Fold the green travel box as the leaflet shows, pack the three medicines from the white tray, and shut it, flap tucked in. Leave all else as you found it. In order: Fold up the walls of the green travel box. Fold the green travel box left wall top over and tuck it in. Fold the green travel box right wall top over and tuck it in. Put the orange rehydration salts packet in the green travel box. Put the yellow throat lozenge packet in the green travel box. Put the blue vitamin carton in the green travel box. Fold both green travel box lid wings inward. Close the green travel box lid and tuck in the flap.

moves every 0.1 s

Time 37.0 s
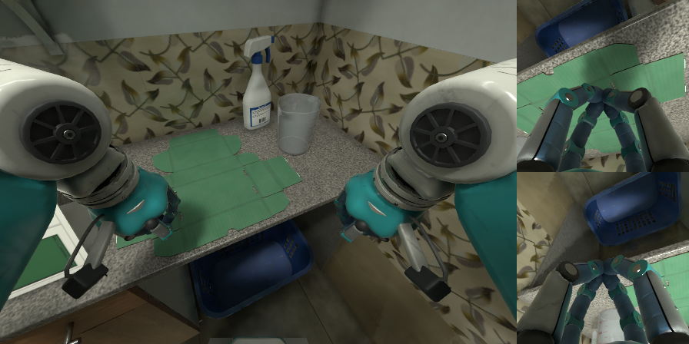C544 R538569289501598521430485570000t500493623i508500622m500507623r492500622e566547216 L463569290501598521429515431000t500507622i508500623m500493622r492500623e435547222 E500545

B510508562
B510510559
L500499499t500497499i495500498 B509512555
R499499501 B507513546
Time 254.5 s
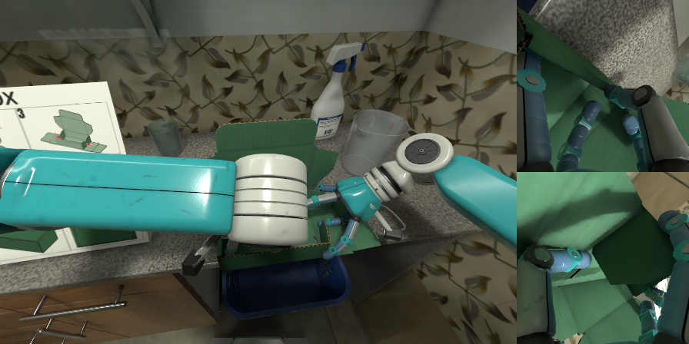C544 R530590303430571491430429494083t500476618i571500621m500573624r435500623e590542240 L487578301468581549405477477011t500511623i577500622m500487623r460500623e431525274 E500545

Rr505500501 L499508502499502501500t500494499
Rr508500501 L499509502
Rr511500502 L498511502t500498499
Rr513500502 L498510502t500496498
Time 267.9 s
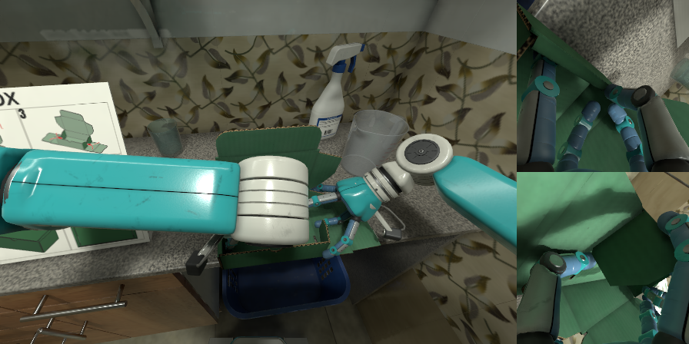C544 R530590303430571491430429494078t500482623i570500621m500573624r436500622e589542240 L487579302467581549406477475011t500512624i566500627m500487623r483500623e432525274 E500545

Rr505500502
Rr508500502 Lt500497499
Rr511500503 Lt500495498
Ri488500502r515500503 Lt500494497
Rr517500503 Lt500492497
Ri487500502r519500502 Lt500490496
L499508501t500489496
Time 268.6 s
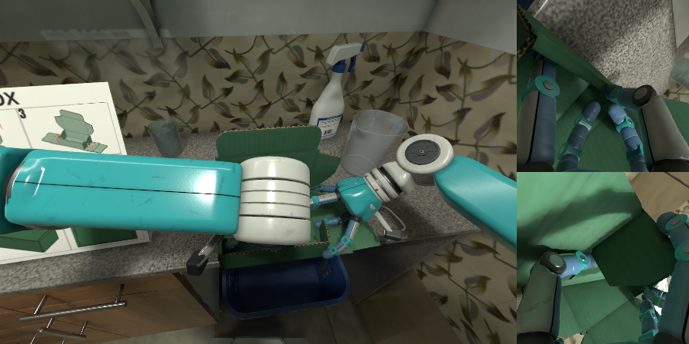C544 R530590303430570491430429494078t500482623i569500621m500573624r436500623e590542240 L487579302467581549406476475011t500512623i566500627m500487623r483500623e433525274 E500545

L499506501499500498500
L499503500500500498500
L499501500500500498500t500498500
L500498500500500499500
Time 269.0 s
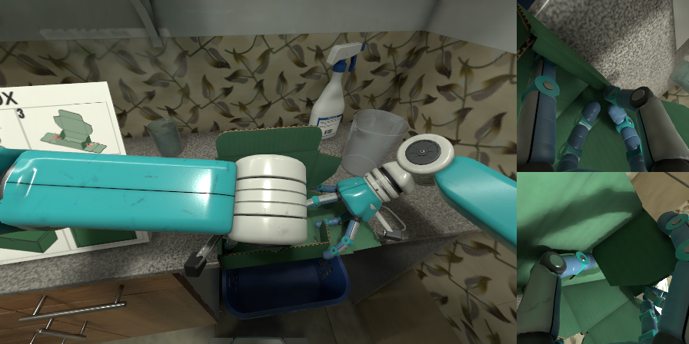C544 R530590303430570491430429494077t500482623i569500620m500573624r436500623e590542239 L486578301468581549406478473010t500510624i566500627m500487623r483500623e431525274 E500545

L500496499500500499500t500499499
hold
Lt500499498
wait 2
Ri502500500r501500500
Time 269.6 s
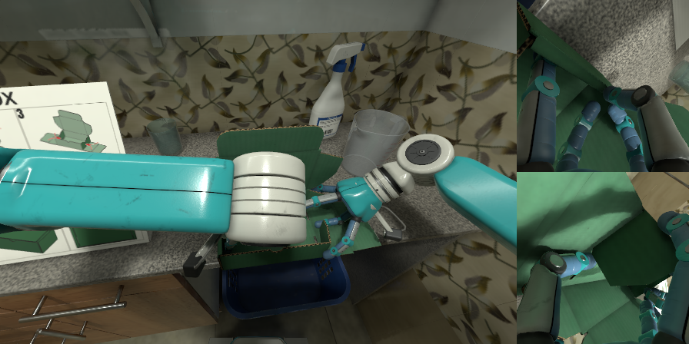C544 R530590303429570491430429494077t500482623i570500620m500573624r436500623e589542239 L486578301468581549406479473010t500510622i566500627m500487623r483500623e431525274 E500545

Ri503500501r502500501
Ri501500501r503500501
Ri499500502r506500502
Ri495500503r508500503
Ri492500503r510500503 Lt500500501
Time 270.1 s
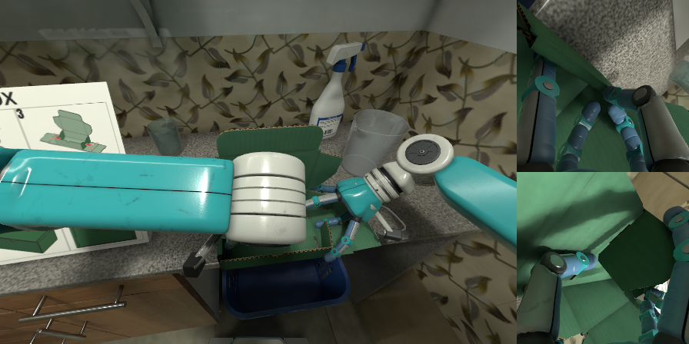C544 R530590303430570491430429493077t500483623i574500621m500573624r436500623e589542239 L486578301468581549406479473010t500510622i566500627m500487623r483500623e431525273 E500545

Lt500501502
Lt500501503
Ri498500499r502500499
Ri499500499
Ri500500498r501500498 Lt500499499
Ri497500499r504500499 Lt500498497
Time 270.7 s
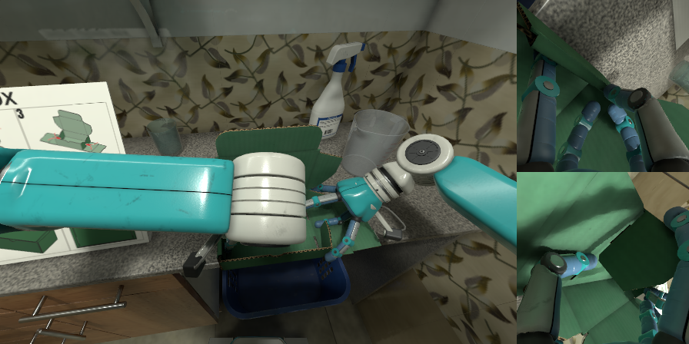C544 R530590303430570491430429493076t500483622i575500619m500573624r435500622e589542239 L486578301468581549406479473010t500510625i566500627m500487623r483500623e431525273 E500545

Ri491500504r506500501 Lt500498495
Ri489500506r508500502 Lt500499495
Rr510500504 Lt500500497
Ri491500504 Lt500501502
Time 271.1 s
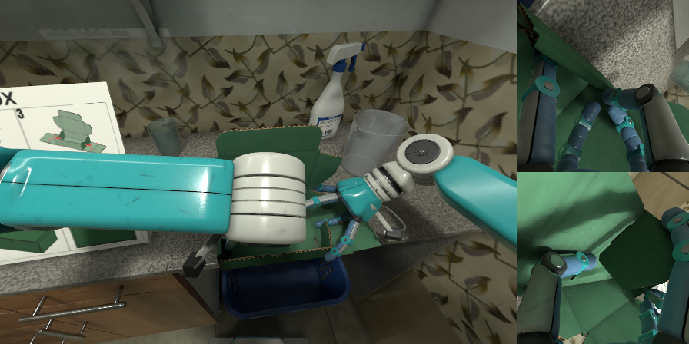C544 R530590303430570491430429493076t500483622i573500621m500573624r436500622e589542240 L486578301468581549406479473009t500509620i566500627m500487623r483500623e431525273 E500545

Rr509500504
Rr511500504 Lt500501503
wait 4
Rr497500497
Rr493500496
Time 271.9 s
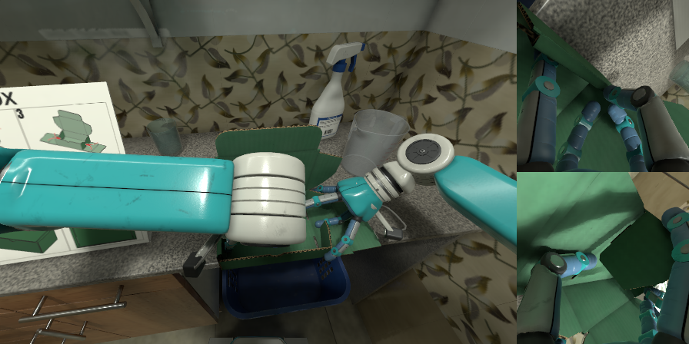C544 R531590303430570491430429493077t500483623i574500621m500573624r436500624e590542239 L486578301468581549406479473010t500510623i566500627m500487623r483500623e431525273 E500545

Rr494500496
Rr497500497
Rr504500501
Rr506500502
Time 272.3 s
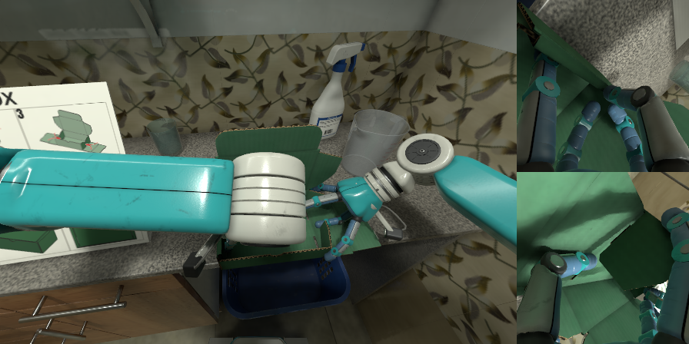C544 R531590303430571491430429493077t500483623i573500621m500573624r432500621e590542240 L486578301468581549406479473010t500510623i566500627m500487623r483500623e431525273 E500545

hold
hold
hold
R500501499499500500500
R500502500497500500500
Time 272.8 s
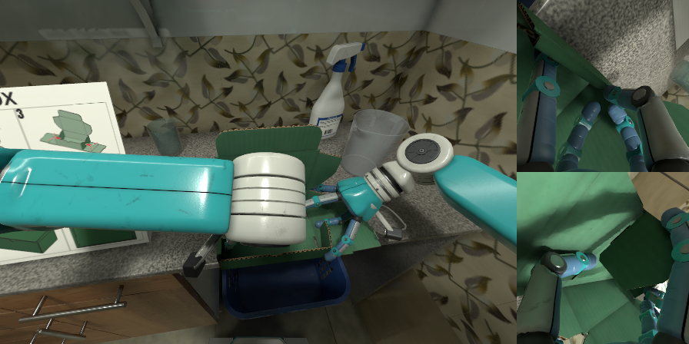C544 R531590303430570490430429494077t500483623i573500621m500573624r435500622e590541240 L486578301468581549406479473010t500510623i566500627m500487623r483500623e431525273 E500545

R500502500497500499500
R500502500497501499500
R500502500496501499500
R500502500496500500500
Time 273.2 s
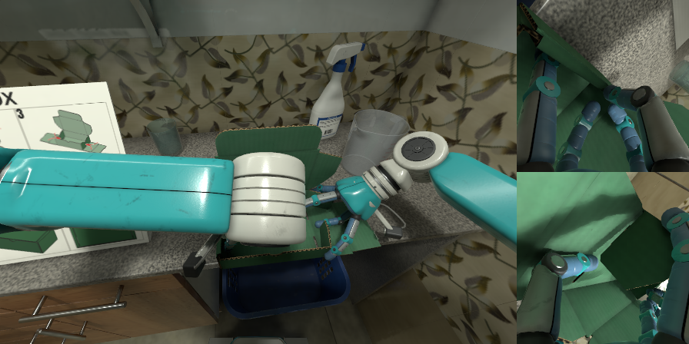C544 R531591303430571487429430497075t500485622i573500621m500573624r435500622e589541242 L486578301468581549406479473010t500510623i565500628m500487623r483500623e431525274 E500545

hold
hold
hold
Rr505500502
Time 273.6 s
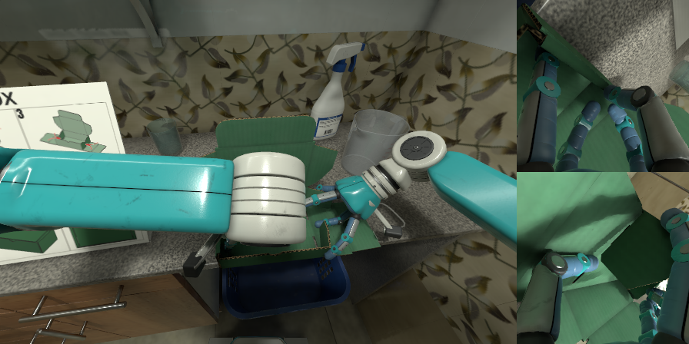C544 R531591303430570486429429498075t500485622i573500621m500573624r434500622e589541242 L486578301468581549406479473010t500510623i565500628m500487623r483500623e431525274 E500545

Rr508500502
Rr512500503
Rr514500503
R500501499r517500503 L499499500499501501500
Rr518500503 L499499501499502502500
L498499501499503502500
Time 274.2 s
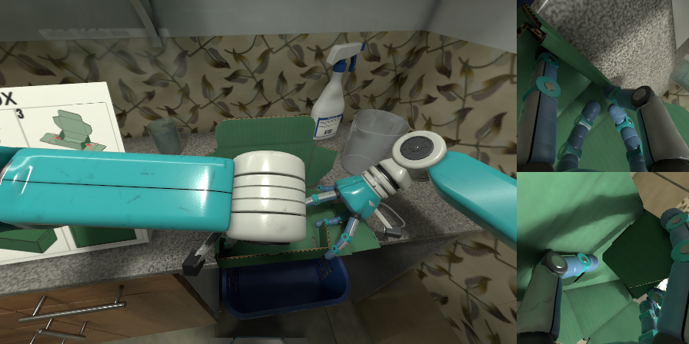C544 R530590303430570486429429498075t500485622i572500621m500573624r437500624e589541242 L486578301468581548406478475010t500510623i565500628m500487623r483500623e431525274 E500545

hold
Ri496500501r496500498 Lt500499500
Ri498500500r494500497
Rr492500496 Lt500498500
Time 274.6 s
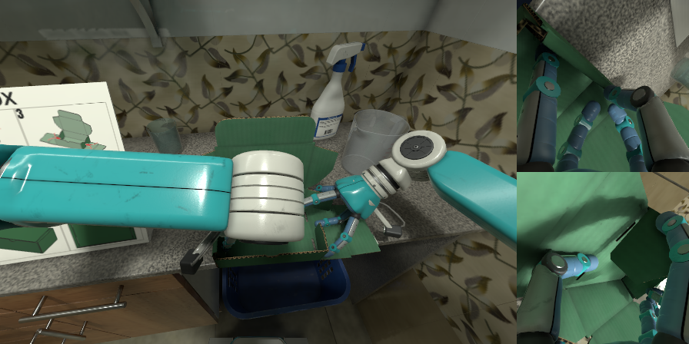C544 R530590303430570486429429498075t500484622i569500622m500573624r438500623e589541242 L486578301468581548406477476010t500510623i565500628m500487623r483500623e431525274 E500545

Ri499501500
Ri499501501r500500501
Ri499501501r503500502 L500501500t500499499
L500503500t500499498
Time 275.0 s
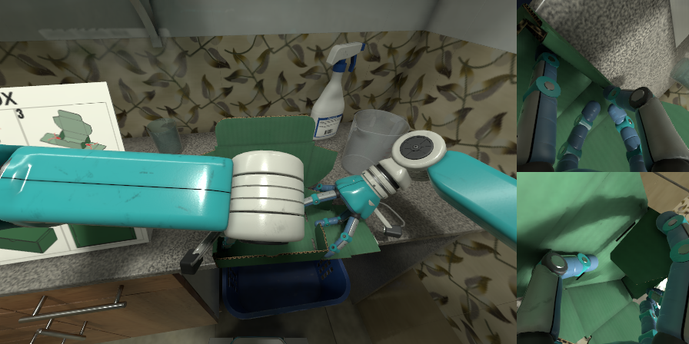C544 R530590303430570486429429498075t500484622i569500622m500573624r434500622e589541243 L486578301468581549406477476010t500510624i565500628m500487623r483500623e431525274 E500545

L500504501
L500506501t500499500
L500507501500501500500t500500501
L500508501t500499502
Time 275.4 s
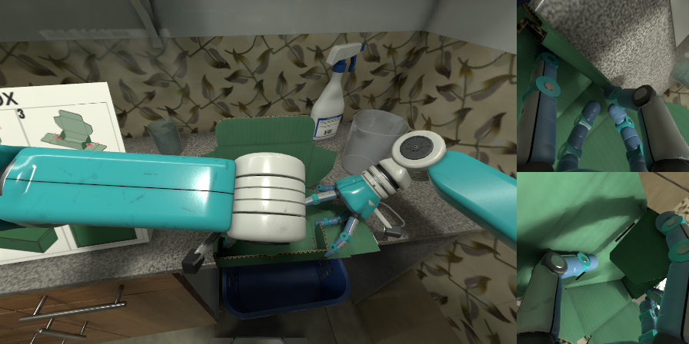C544 R531590304430570486429429498075t500484622i569500623m500573624r436500623e589541243 L486578302467581549406476476010t500511623i565500628m500487623r483500623e431525274 E500545

L499510501499501500500t500499502
L499512502t500498502
Lt500497501
hold
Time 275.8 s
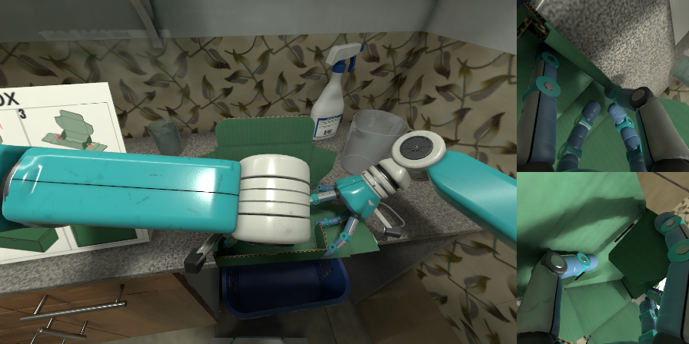C544 R531590304430570486429429498076t500484622i568500623m500573624r436500623e589541243 L487578302467580550406475477011t500511625i565500628m500487623r483500623e432525275 E500545

hold
hold
L497509502499499497500
L496504501500498496500
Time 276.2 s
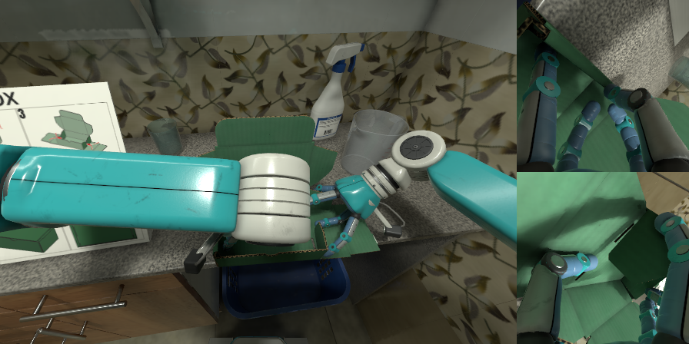C544 R531590303430570486429429498076t500484622i568500623m500573624r436500623e589541243 L486578302467580549406476475010t500510625i565500628m500487623r483500623e432525274 E500545

L496500501500497496500
L498496500501496496500t500500497
L499496500t500503496
Lt500502496
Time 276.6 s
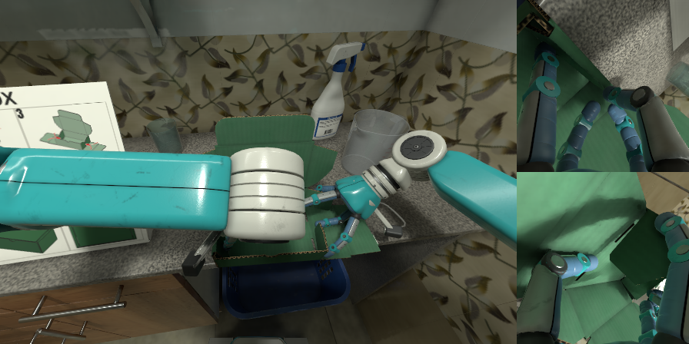C544 R530590303430570486429429498075t500484622i568500623m500573624r436500623e589541242 L486577301468581549406480471010t500510622i565500627m500487623r483500623e430526273 E500545

Lt500501499
Lt500499501
Lt500499502
L500499500500502500500
L500500499500503500500
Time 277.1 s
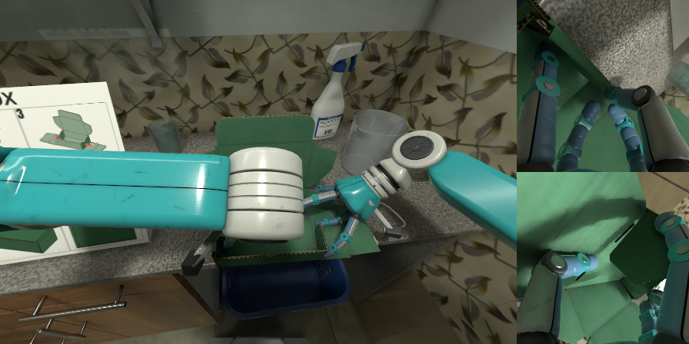C544 R530590303430570486429429498075t500484622i568500623m500573624r436500623e589541242 L486577301469581549406481472010t500510623i565500627m500487623r483500623e430525274 E500545

L500500499500504500500
L500500499500504500500
L500500499500503501500
L500500499500503501500
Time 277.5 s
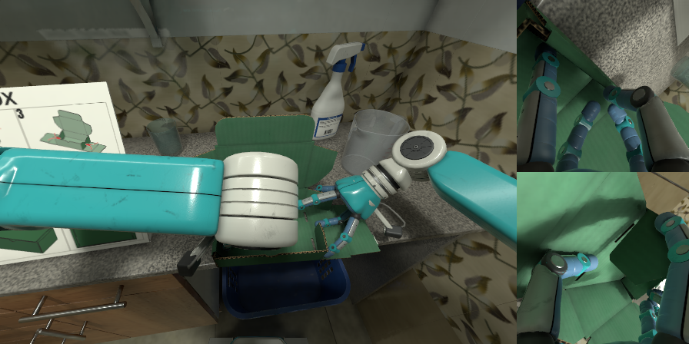C544 R530590303430570486429429498075t500484622i568500623m500573624r436500623e589541242 L486577301471581551405481477010t500510623i565500628m500487623r483500623e429525274 E500545

L500500499500504501500
L499501499
L499502500499502501500
L499502500499502501500
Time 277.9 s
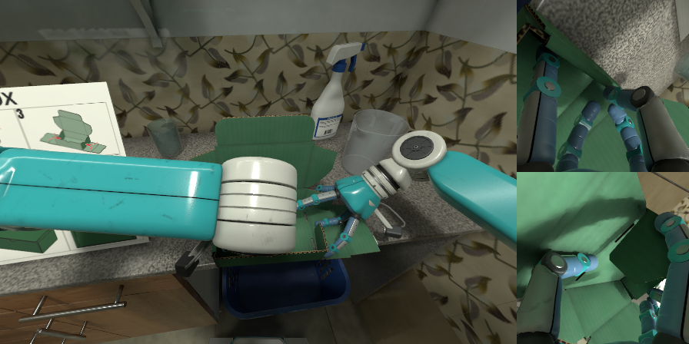C544 R530590303430570486429429498075t500484622i568500623m500573624r436500623e589541242 L486577301472581551404480480010t500510623i564500628m500487623r483500623e429525274 E500545

L499502500499502501500
L498503500
L498502500500501501500
L498502500500501501500t500501501
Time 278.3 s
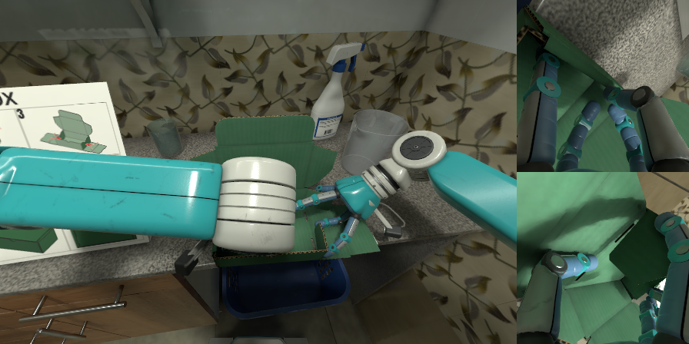C544 R530590303430570486429429498075t500484622i568500623m500573624r436500623e589541243 L486578301473581551404479482009t500510623i564500628m500487623r483500623e429525274 E500545

hold
Lt500501502
Lt500502502
L498502501499501501500
L498501502
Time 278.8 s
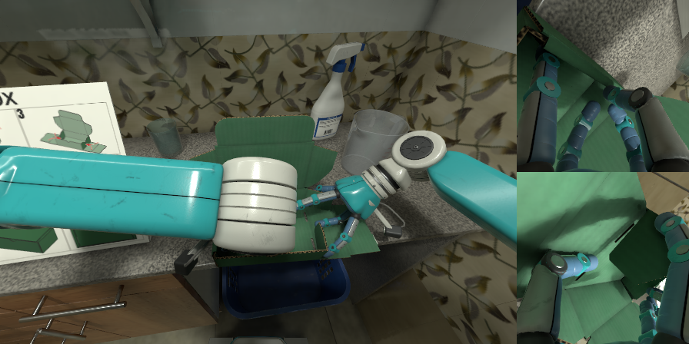C544 R530590303430570486429429498075t500484622i568500623m500573624r436500623e589541243 L486578301473581551404478483009t500510624i564500628m500487623r483500623e429525275 E500545

L498500503499502501500
hold
Ri498500501r501500500 L498500501500501501500t500500498
Lt500500497
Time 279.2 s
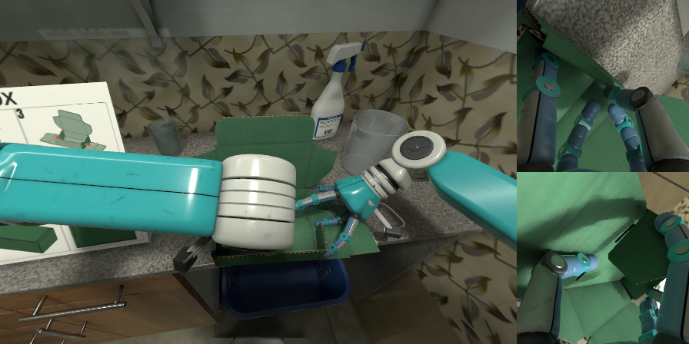C544 R530590303430570486429429498075t500484622i568500623m500573624r437500623e589541242 L486578301473582551404478485010t500510623i565500628m500487623r483500623e429524275 E500545

Lt500500497
Ri496500501 Lt500500499
Ri494500502 Lt500500501
Ri495500502r501500501 Lt500500502
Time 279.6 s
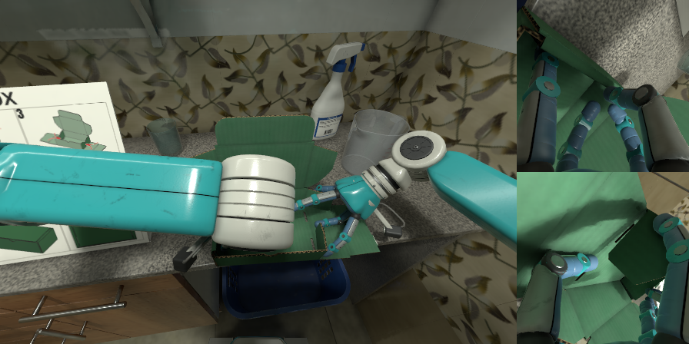C544 R530590303430570486429429498075t500484622i567500624m500573624r437500623e589541242 L486578302473582551404477485010t500510622i565500628m500487623r483500623e428524275 E500545

Rr502500501
R500503499i497500501 L499499500
R500504499
R500505499
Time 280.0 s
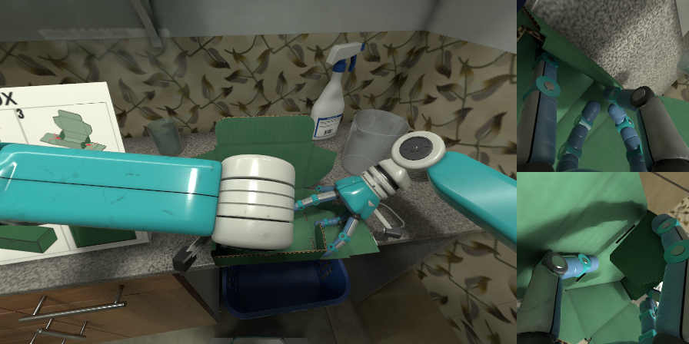C544 R530591303430570486429429498074t500486621i566500624m500573624r437500624e589541243 L486578302473581551404477485010t500510623i565500628m500487623r483500623e428524275 E500545

R500505499 L499499500
Rr500500499 L499498500500501501500
hold
L499497500499501501500
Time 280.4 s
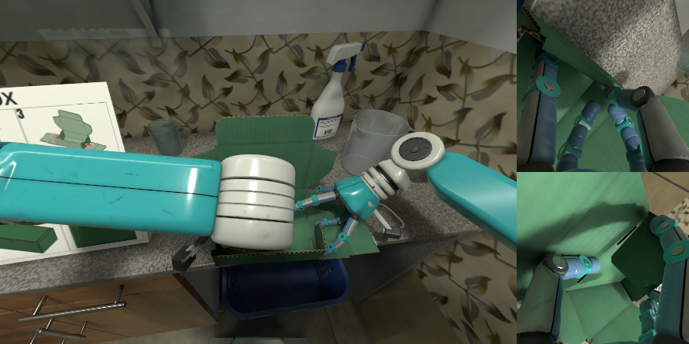C544 R530591303430570486429429498072t500487620i564500625m500573624r437500623e589541243 L486578302473581551404477486010t500510623i565500628m500487623r483500623e428524275 E500545

L499497500499501501500
L499497500500501501500
L498497499500501501500
Lt500501501
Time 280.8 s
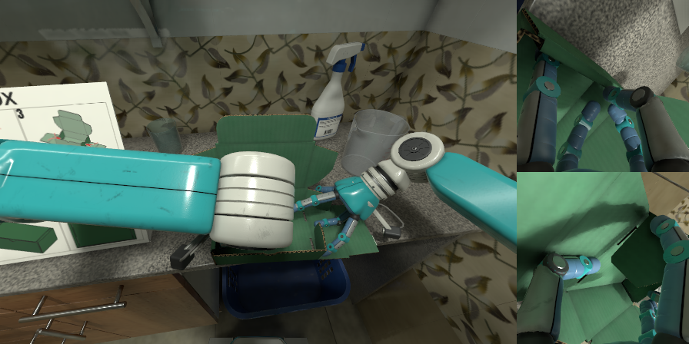C544 R530591303430570486429429498072t500487620i564500625m500573624r437500623e589541243 L486577302473581551404476486009t500509623i565500628m500487623r483500623e428524275 E500545

Lt500502501
R501503499r500500501
Lt500503501
Lt500504501
L499499500
L498499500500500500500t500501500
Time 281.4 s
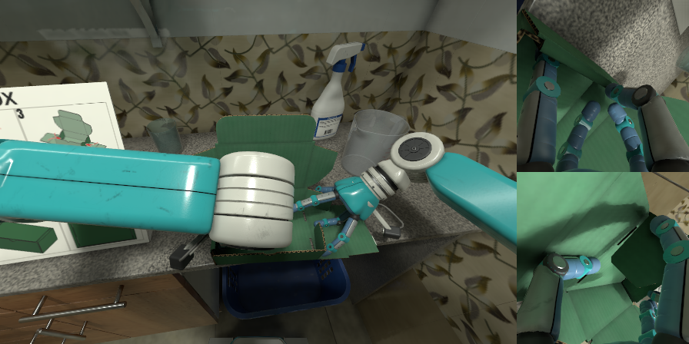C544 R530591303430570486429429498072t500487620i564500625m500573624r437500623e588541243 L486577302473581551404476486013t500513624i565500628m500487623r483500623e428524275 E500545

Lt500498499
L498499500500500500500t500497499
hold
hold
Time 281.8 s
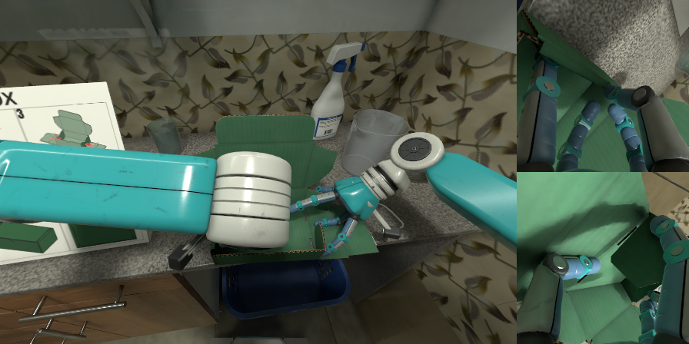C544 R530591303430570486429429498072t500487620i564500625m500573624r437500623e588541243 L485577302473581551404477486010t500510623i565500628m500487623r483500623e427524275 E500545

hold
L500500500
L500501500
L500502500
L500502500
